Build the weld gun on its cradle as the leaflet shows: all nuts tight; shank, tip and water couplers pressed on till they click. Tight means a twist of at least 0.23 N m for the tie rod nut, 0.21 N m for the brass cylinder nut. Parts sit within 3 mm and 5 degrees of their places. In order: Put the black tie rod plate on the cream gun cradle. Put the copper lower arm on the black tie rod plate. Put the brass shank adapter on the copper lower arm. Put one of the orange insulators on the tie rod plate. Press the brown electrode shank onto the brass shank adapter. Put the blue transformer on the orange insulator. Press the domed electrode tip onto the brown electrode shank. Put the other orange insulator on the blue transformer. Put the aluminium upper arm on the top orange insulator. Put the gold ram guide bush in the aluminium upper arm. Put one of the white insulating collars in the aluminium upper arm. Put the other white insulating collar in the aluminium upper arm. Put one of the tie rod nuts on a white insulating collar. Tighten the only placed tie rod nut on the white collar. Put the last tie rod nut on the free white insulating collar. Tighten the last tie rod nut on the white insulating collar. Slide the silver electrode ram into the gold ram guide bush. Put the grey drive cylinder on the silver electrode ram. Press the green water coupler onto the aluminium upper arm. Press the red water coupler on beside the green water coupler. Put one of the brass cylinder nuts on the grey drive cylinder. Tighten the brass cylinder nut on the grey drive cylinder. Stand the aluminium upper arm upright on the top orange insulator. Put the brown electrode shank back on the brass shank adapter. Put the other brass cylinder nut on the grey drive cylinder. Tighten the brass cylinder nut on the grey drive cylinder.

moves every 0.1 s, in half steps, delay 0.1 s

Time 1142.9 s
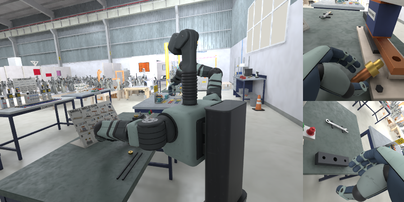C511 R541551570500600500450500587040t512513604i518566605m504566605r490567602e605512509 L454624516580560503503500400029t513481604i520440606m505440605r492466556e440566428

L506504497
L506502497t500499500i500503500m500502500
Lt500496500i500506500m500505500
Li500506500m500505500
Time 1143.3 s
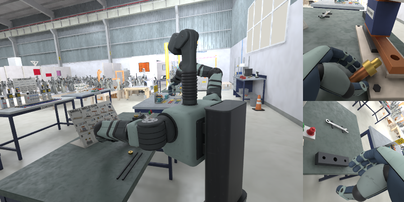C511 R541550570500600500450500587040t512513604i518566605m504566605r490567602e605512509 L455625516580560503504500400028t513481604i520440606m505440605r492466556e440566428

Li500506500m500505500
Lt499497501i500507500m500505500
Li500507500m500505500
Lt499502500i500502499m500505500
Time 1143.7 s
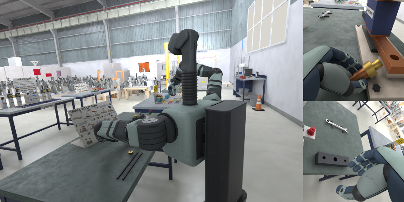C511 R541550570500600500450500587040t512513604i518566605m504566605r490567602e605512509 L455625516580560503503500400017t513477604i520448606m505447605r492466556e440566428

Lt500496499i499504499m500502499r500500499
Lt501488496i498507497m500505497r500500498
Lt502480493i498510496m500507495r500500497
Lt502480493i498510496m499508496
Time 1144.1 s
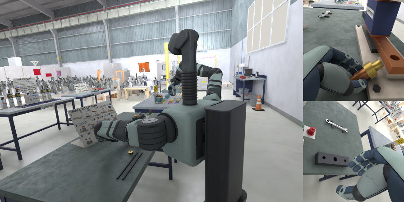C511 R541551570500600500450500587040t512513604i518566605m504566605r490567602e605512509 L455625516580560503503500400015t513476604i520450606m505449605r492466555e440566428

Li498511496r500500498
Lr500500498
Lt501482494r500500498
Lr500500498
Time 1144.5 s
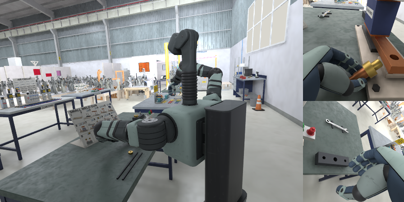C511 R541550570500600500450500587040t512513604i518566605m504566605r490567602e605512509 L456625516580560503503500400013t513475604i519450606m504449605r492466552e440566428

hold
Lr500500498
Le498514495
L503500499e497516492
Lr500499498e497520492
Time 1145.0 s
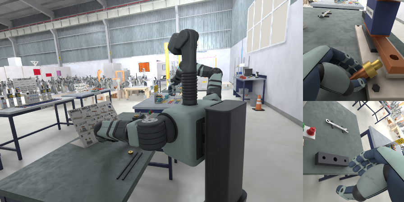C511 R541550570500600500450500587040t512513604i518566605m504566605r490567602e605512509 L456625516580560503503500400013t513475604i519450606m504449605r492466549e440566428

hold
Lt501484495i499511496e505516503
Lt501482494i499512496r500499499
Le510516507
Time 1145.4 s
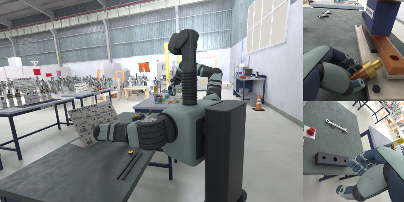C511 R541551570500600500450500587040t512513604i518566605m504566605r490567602e605512509 L456625516580560502503500400013t513475604i520450606m504449605r492465547e439569426

L500496496
L500494496t501484495i497511496
L497490496t501488497i498508497m501506498
L495486497t502488496i498508497
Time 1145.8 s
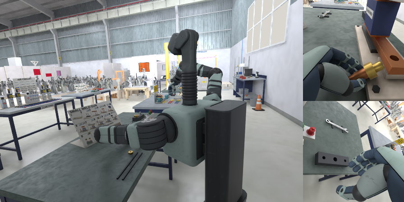C511 R541551570500600500450500587040t512513604i518566605m504566605r490567602e605512509 L456625516580560502503500400013t512475604i521450606m504449605r492464547e440570427

L493482496503500504500t503487496
L493478496504502509500
L492474494508502520500
L491470491511504531500t503484495i498508497
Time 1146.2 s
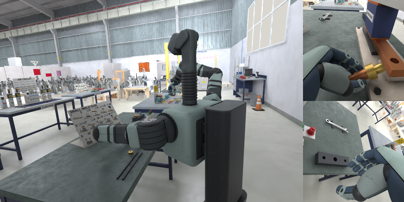C511 R541551570500600500450500587040t512513604i518566605m504566605r490567602e605512509 L454622516578563503503501400014t511476604i520451605m506449605r492464547e439568426

L489468487511504535500t504482494i498509497m499508497
L488470485511504535500t504480493i498510496
L488470480511504535500
L488470476511504535500
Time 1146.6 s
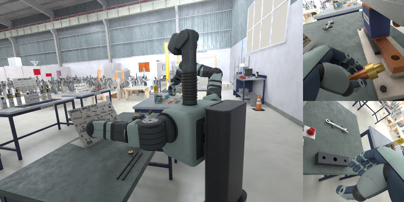C511 R541550570500600500450500587040t512513604i518566605m504566605r490567602e605512509 L451616514560580506498509400013t512475604i520451606m505449605r492464547e434560420

L488472471512504533500m500508496
L491472469512506533500
L495474466511506535500
L499476463513504536500
